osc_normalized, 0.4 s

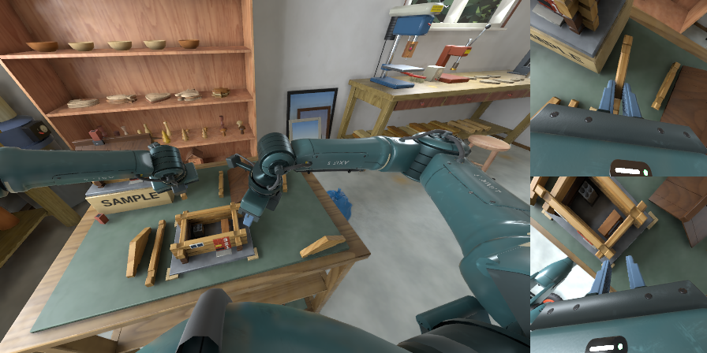R 396 -56 128, 16 23 -96, 82 -57 0, 27. L 585 140 105, 56 15 -82, 26 -97 0, 14. Base. Camera 111 -21 500, 74 -19 -64, -25 -97 0

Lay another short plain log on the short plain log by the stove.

[0.339, 0.108, 0.026, 0.055, -0.056, -0.383, 0.51, -0.507, -0.024, 0.052, 0.002, 0.002, -0.190, 0.83, 0.000, 0.000, 0.000]
